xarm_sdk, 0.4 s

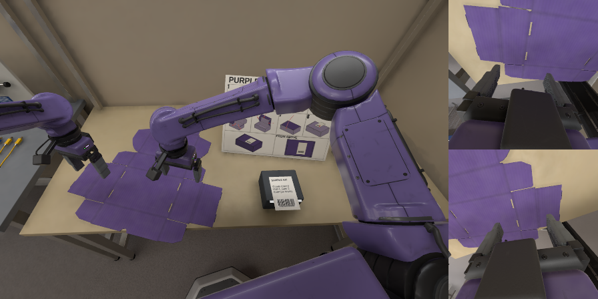R 453 21 130, 2 3 -100, -49 -87 -3, 94. L 548 293 128, -16 3 -99, -54 -84 6, 94. Base. Head -16 52. Camera 123 -21 643, 59 -17 -79, -27 -96 0
right.set_servo_cartesian([453.4, 20.8, 130.1, -178.0, 0.1, -29.1])
right.set_gripper_position(850)
left.set_servo_cartesian([547.8, 293.0, 128.3, 176.5, 8.6, -33.6])
left.set_gripper_position(850)
base.move(0.0, 0.0, 0.0)
head.move(-15.9, 52.0)

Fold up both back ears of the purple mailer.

right.set_servo_cartesian([453.2, 21.0, 130.5, -178.1, 0.1, -29.1])
left.set_servo_cartesian([597.4, 281.5, 131.0, 177.8, 0.4, -29.4])
base.move(0.1, 0.0, 0.0)
head.move(-15.8, 51.9)
